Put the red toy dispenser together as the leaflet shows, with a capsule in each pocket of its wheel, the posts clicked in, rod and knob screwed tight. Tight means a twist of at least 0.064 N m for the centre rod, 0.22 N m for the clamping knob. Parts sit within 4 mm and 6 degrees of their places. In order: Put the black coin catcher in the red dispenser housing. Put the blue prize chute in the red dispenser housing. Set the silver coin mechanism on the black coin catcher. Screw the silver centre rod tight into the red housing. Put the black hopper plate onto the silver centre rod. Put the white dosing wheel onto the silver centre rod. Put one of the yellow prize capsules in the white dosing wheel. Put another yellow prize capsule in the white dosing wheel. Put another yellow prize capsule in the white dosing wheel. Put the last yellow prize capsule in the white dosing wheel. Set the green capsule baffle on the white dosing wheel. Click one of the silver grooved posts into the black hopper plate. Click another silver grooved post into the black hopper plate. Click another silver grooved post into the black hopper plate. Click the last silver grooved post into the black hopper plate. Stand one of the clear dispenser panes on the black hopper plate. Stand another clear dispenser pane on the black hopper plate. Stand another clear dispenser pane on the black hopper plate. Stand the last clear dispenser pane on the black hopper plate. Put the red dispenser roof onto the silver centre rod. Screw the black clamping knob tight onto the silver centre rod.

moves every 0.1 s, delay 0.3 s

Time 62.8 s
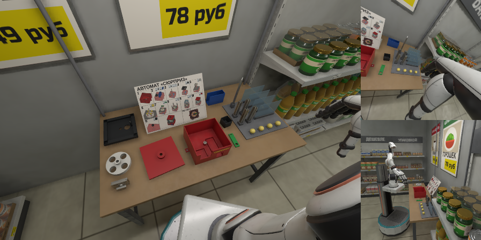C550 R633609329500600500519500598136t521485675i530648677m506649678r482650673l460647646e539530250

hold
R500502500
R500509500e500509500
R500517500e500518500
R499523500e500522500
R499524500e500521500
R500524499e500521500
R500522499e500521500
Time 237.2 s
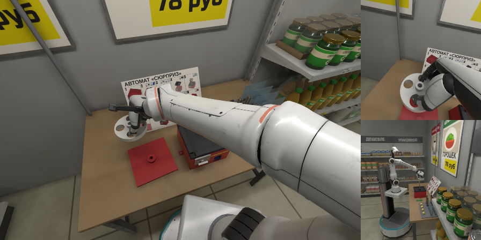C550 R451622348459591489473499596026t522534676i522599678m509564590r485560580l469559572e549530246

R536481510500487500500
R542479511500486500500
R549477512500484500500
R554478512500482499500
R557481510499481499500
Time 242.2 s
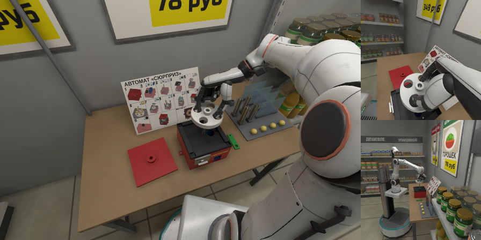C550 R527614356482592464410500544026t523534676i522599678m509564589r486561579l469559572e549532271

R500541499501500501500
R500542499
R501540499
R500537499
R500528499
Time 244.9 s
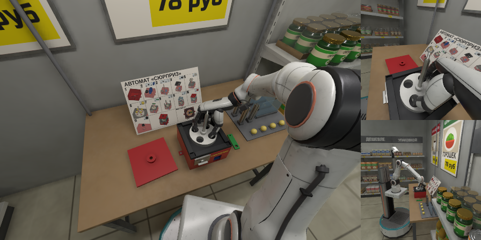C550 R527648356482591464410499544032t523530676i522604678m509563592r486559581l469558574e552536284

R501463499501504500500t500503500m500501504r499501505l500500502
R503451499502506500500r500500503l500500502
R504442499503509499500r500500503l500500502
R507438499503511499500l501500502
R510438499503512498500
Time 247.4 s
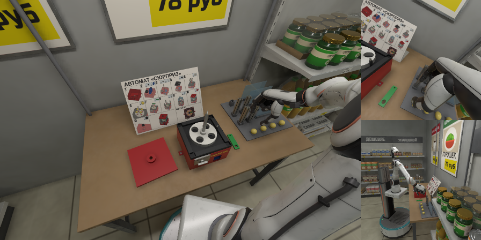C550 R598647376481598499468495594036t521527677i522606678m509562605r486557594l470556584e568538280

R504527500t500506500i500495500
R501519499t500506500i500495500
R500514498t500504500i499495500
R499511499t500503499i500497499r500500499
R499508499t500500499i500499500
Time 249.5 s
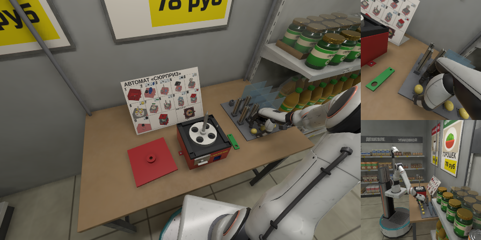C550 R604673377482598499468496595023t521535676i522597678m509562605r486557594l469556584e578545289

Rt500504500i500495500
Rt500504500i500494500
Rt500504500i500494500
Rt500502499i500496498m500500499
Rt500506498i501493497m500500496r500500496l501501497
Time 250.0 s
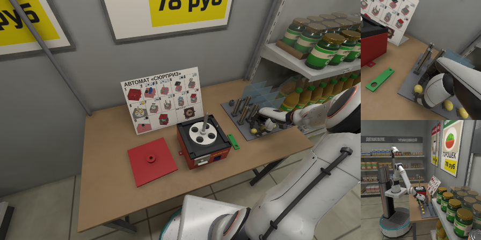C550 R604673377482598499468496595014t522541677i522590679m509562605r486557594l469556584e578545289

Rt500507498m500499495l501501496
Rt501508498m500500495r500500496
Rm500500495r500500496l501501497
Rm500500496r500500496l501501497
Rm500500496r500501496l500501497
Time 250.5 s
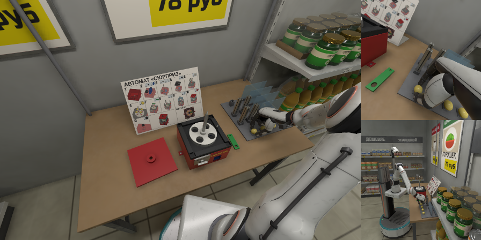C550 R604673377482598499468496595013t521541676i522588678m509562600r486557589l470557581e578545289

Rm500500496r500501496l500501497
Rm500500496r499501496l500501497
R500496499m500500496r499501496l500501497
R500493498m500501496l500501497
R501488494t500507499r500502498
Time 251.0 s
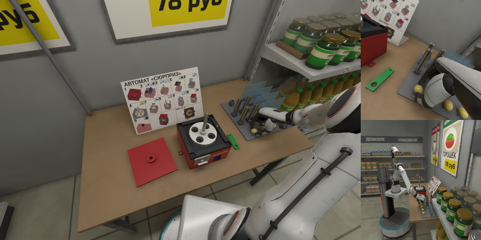C550 R604673377482598499468496595013t522542676i522589678m509562594r486558583l470558575e578545289

R503485489
R506488480
R508495473m500501499r499502499
R507501477
R505504484
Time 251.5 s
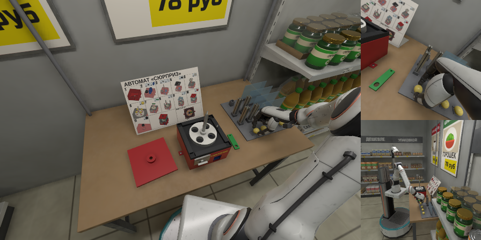C550 R606667373483598499468495595013t521542677i522589678m509563590r486560580l469559573e576542285

R502503493
hold
hold
R499499499
hold
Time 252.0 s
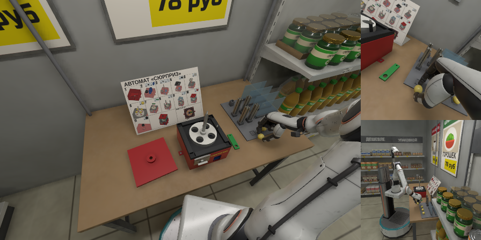C550 R608668366482598499468495595013t521542677i522589678m509564589r485561580l469560572e576542282

B501494500
B502484500
B504473500
B505463500
B507453500
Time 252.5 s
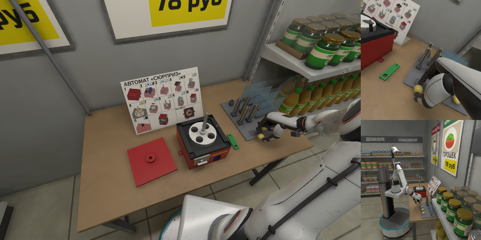C550 R608668365483599499468496595013t521542677i522589678m509564589r485561580l469560572e577541282

B508446500
B508440500
B509437500
B509436500
B509437499
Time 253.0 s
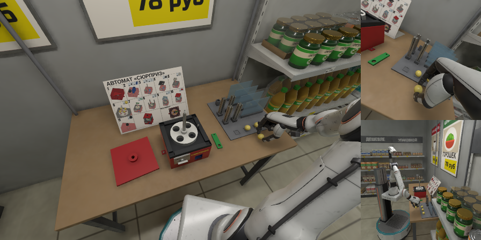C550 R608668365483598499468496595013t521542677i522589678m509564589r485561580l469560572e573542282

B508439499
B508444500
B507450500
B506458500
B505467500
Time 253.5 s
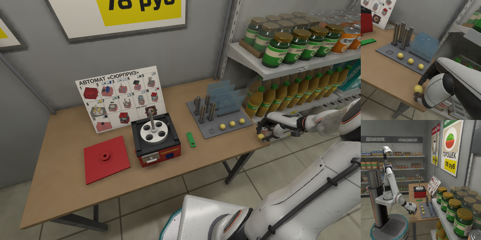C550 R608668366482598499468496595013t521542677i522589678m509564589r485561580l469560572e573542282

B503479500
B501490500
hold
Rt501507498
hold
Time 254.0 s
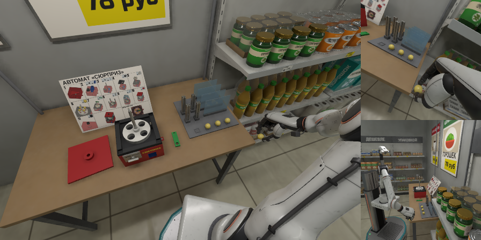C550 R608668366482598499468496595013t521542677i522589678m509564589r485561580l469560572e576542282

hold
R492495500500497500500
R482489500500494500500
R467483500500488500500
R454478501500484500500
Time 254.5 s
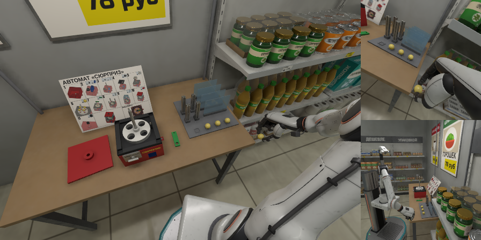C550 R607668366482598498467496594013t522542676i522589678m509564589r485561580l469560572e576541282

R446476502500481500500
R443476502500480500500
R441477502499480501500
R441477501499480501500
R442478501499480502500
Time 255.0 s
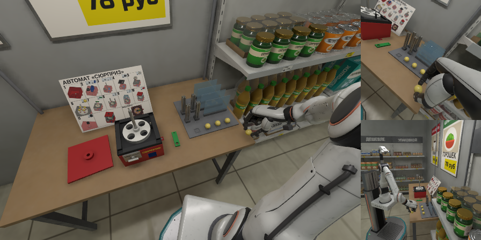C550 R582657366485599494440496580013t522542676i522589678m509564589r485561580l469560572e564536279

R441478502500480502500
R441479502500480502500
R440480501499481502500
R439480502499481502500
R439480502500480502500
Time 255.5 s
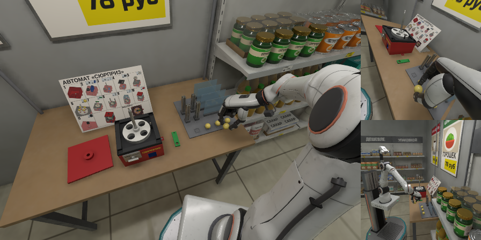C550 R550645367489599488415497552013t522542676i522589678m509564589r485561580l469560572e554534277

R440481501500480502500
R440482501499481502500
R439483502499481501500
R438484502500482501500
R439486501500486502500
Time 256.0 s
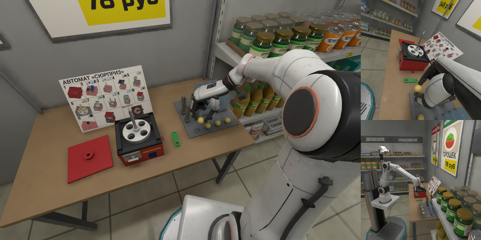C550 R518635368494599484402497518013t522542676i522589678m509564589r485561580l469560572e547535282

R439487501500490502500
R439489501500495502500
R438493500
R439499500
R442506501501500502500
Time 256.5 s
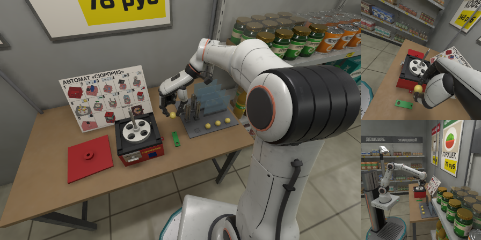C550 R484628368499598482400498494013t522542676i522589678m509564589r485561580l469560572e537538289

R451517501
R461527500
R477530500
R490526500
R498517499
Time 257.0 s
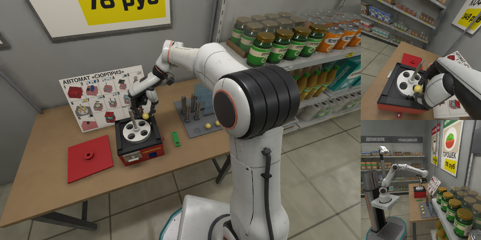C550 R455634369499598482400497493013t522542676i522589678m509564589r485561580l469560572e527543296

R500509499
hold
hold
R501500499
hold
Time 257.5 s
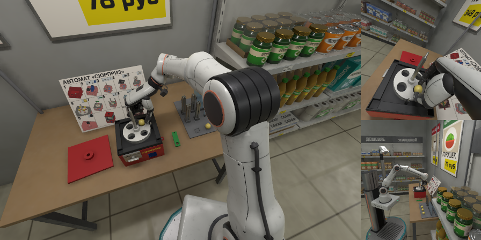C550 R452643369497598482400496493013t522542676i522589678m509564589r485561580l469560572e525545298

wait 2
Rt501504499i500497499
R501499499500501500500t500499500i500499500
Ri500501500
Rt500498500i500501500
Rt500498500i500502500
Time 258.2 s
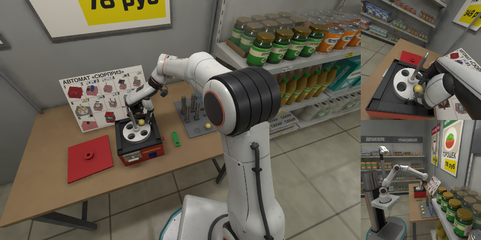C550 R452643369497598483400496494014t522542676i522590678m509564589r485561580l469560572e525545298

Rt500497500i500503500
Rt500496500i500503500
Rt500496500
R501499499t500498500i500502500m500499505r500499502l500499502
Rm500499508r500500505l501497507
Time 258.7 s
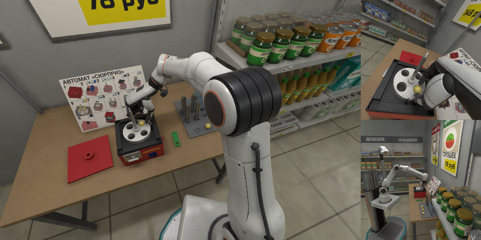C550 R452643369497598483400496494020t522538676i522594678m509564589r485561580l469560572e525545298

Rm500499508r501498506l500498505
Rm500501506r501495506l501497505
Ri499500500m499502505r500496506l501498504
Rm500500503l502498504
R502496499m500500503r500500503l501500503
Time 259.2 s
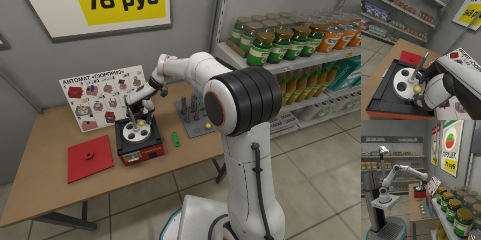C550 R452643369497598483400496494022t521536676i522596678m509563598r486558587l469556579e525545298

R503490499m500500503r500500503
R511482501m500500503r500501502l500501502
R523474504500499500500r500501502
R538474507500500500500t500499501i500501500m500499502
R551481509500502500500
